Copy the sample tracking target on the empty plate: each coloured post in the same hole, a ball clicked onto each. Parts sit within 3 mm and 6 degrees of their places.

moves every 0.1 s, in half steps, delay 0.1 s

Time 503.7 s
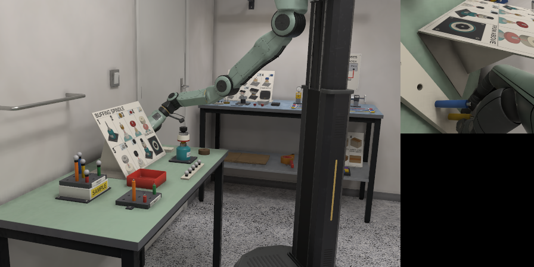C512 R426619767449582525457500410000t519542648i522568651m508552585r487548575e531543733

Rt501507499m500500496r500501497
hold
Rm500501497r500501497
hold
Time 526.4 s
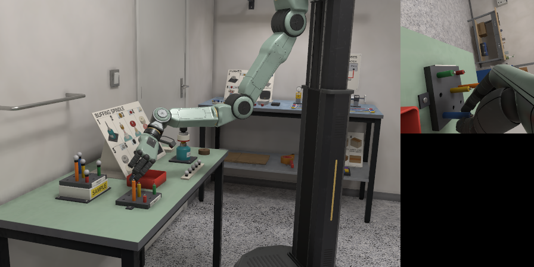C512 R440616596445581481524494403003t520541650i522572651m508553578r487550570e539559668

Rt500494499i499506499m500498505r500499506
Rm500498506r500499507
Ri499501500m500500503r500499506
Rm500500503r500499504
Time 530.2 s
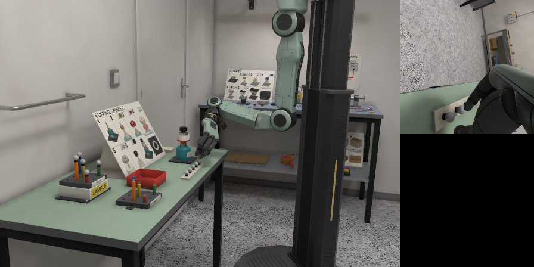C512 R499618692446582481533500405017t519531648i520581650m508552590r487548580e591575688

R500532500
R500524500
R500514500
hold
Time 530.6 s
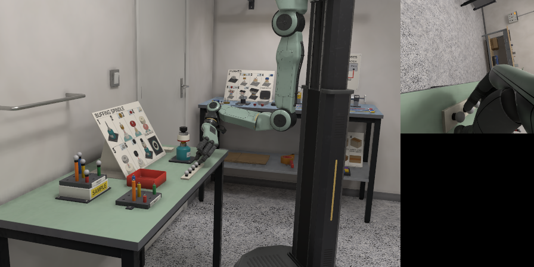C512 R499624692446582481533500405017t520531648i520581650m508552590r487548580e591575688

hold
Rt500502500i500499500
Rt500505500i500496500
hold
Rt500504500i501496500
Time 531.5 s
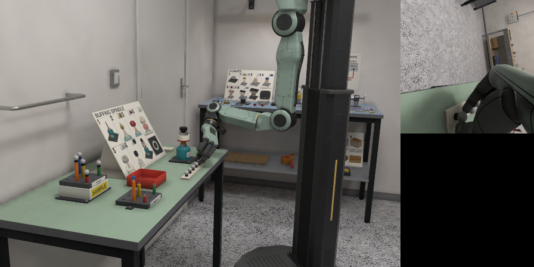C512 R499624692446582481533500405006t520538649i521574650m508552590r487548580e591575688

Ri500498500
Rt500502499i500498499m500500499r500500499
Rt500503499i500496499m500500496r500500497
R500502500t500505499i500494499r500500496
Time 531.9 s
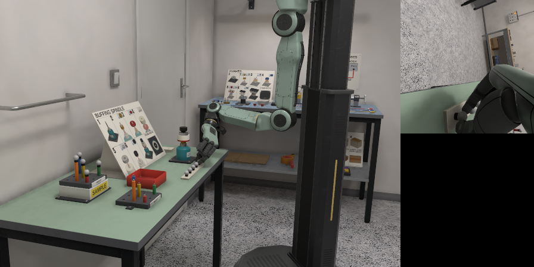C512 R499624692446582481533500405004t520539649i521573650m508553587r487548578e591575688

Ri501495499m500500496
R500502500m500500496r500500496
Rt501506498i501495498m500500496
Ri501494498m500500496r500501497
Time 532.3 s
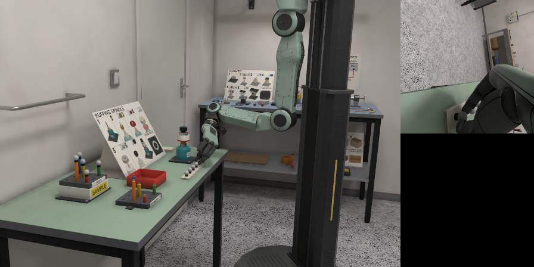C512 R499624692446582481533500405004t519540649i521572650m508553583r487548573e591575688

Rm500500496r500501497
R500500500t501506499
R500492500m500501497r500501498
R499480497
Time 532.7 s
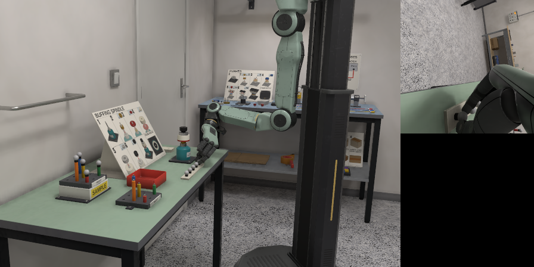C512 R499623692446582481532500405004t519540649i521572650m508554578r487550570e591575688

R496466492
R489456481
R475454455500498500500r500501499
R460460430
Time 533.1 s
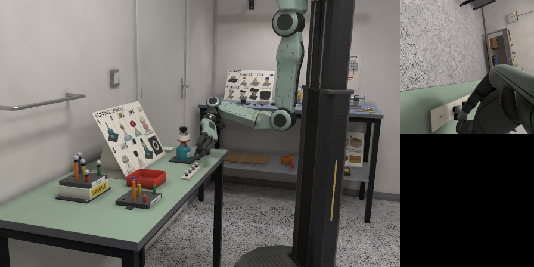C512 R495614684446582482533501406004t519540649i521572650m508554578r487551570e590575689

R454468417497498501500
R453474411497496501500
R454478407
R455482405
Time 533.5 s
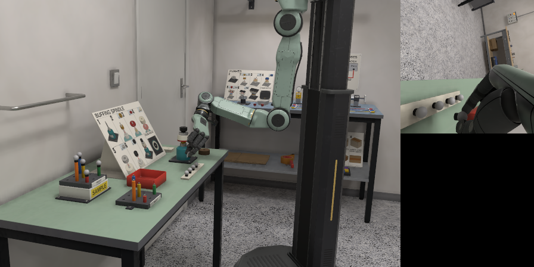C512 R486609667447583481534500406004t519540649i521572650m508554578r487551569e584575690

R457486406496498502500
R458488405496496502500
R459490403
R460492401
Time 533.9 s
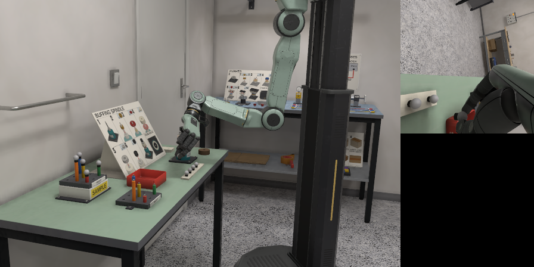C512 R476606646447582479536500407004t519540649i521572650m508554578r487551569e575574688

R463494404499498502500t502507498
R466494403
R465498400497498501500
R468500400
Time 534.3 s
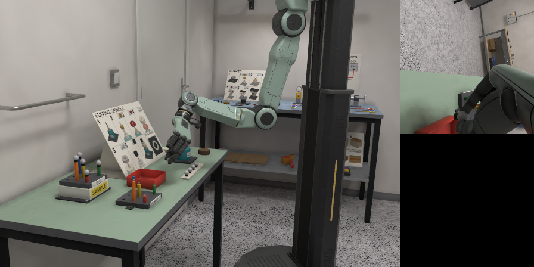C512 R468605624447582479537500407004t520540649i521572650m508554578r487551569e565572683

R470500401497498501500
R471502399
R471504399499498502500
R474506399
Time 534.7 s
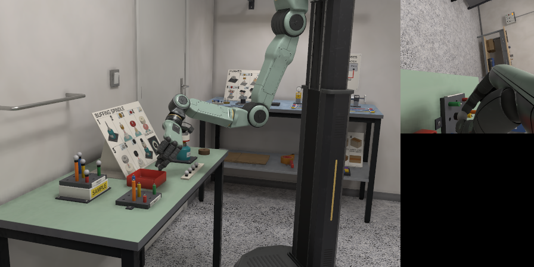C512 R461606602448582478538499407004t520540649i521572650m508554578r487551569e554568674

R476510398499496502500
R476512398
R478514404497496501500
R479516412
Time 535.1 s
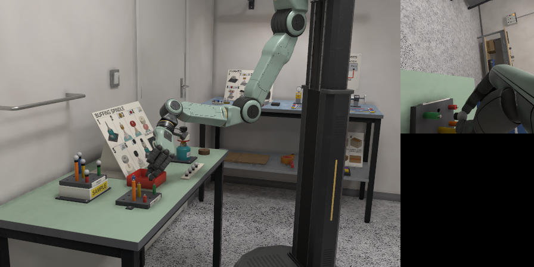C512 R455609577448582476540499408004t520540649i521572650m508554578r487551569e544560662

R488526439
R495532468
R498522489
hold
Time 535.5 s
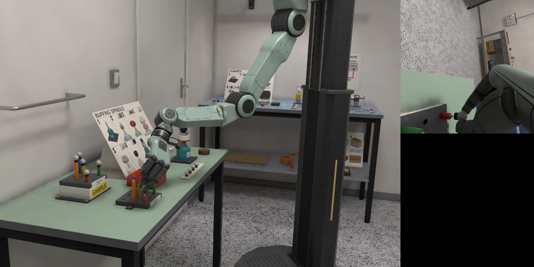C512 R454614570448582476540499409004t520540649i521572650m508554578r487551569e540556656

hold
R501504503
R501508503
R501512503
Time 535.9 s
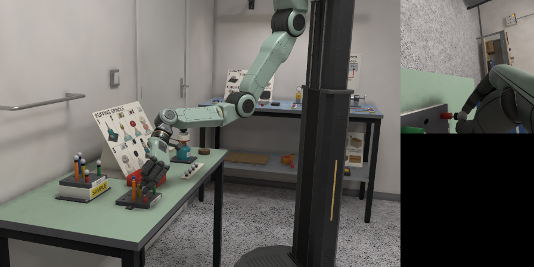C512 R454615571448582476540499409004t520540649i521572650m508554578r487551569e540556657

R499510502
R500506500
hold
hold
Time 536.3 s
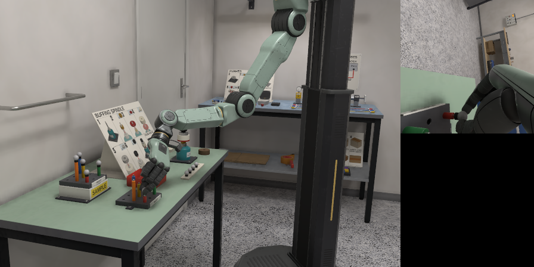C512 R454615571448582475540498409004t520540649i521572650m508554578r487551569e540556657

hold
R502498501
R502492501
R500492500
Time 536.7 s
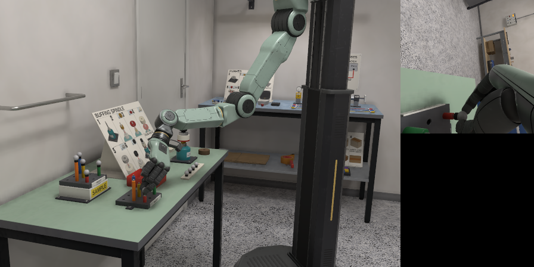C512 R454614571448582476540499409004t520540649i521572650m508554578r487551569e540556657

hold
hold
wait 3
R498502499
R498504499
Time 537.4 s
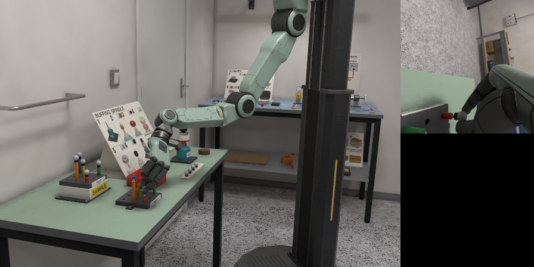C512 R454614571448582476540499409004t520540649i521572650m508554578r487551569e540556657

R498506499
R500510500
hold
hold
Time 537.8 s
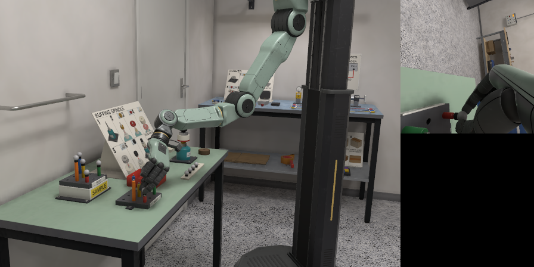C512 R454616571448582476541499409004t520540649i521572650m508554578r487551569e539556656

hold
hold
R499504502497498498500t501508498i501492498
R499508502495500497500t501515496i502486496m500499501
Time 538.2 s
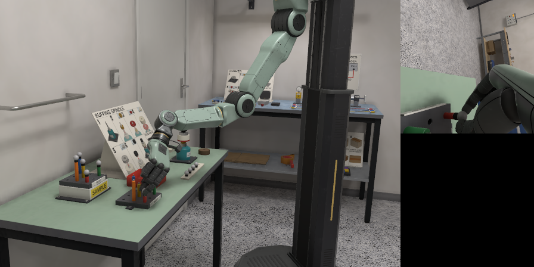C512 R454616571448582475541497409004t520540649i521572650m508554578r487551569e539555657

R499510502494500498500t502520493i503481493m500499500
R499516502494500498500i503481493m500500499r500500499
R501520503t504520493i504480493m500501498
R501524503t505519494r500501499
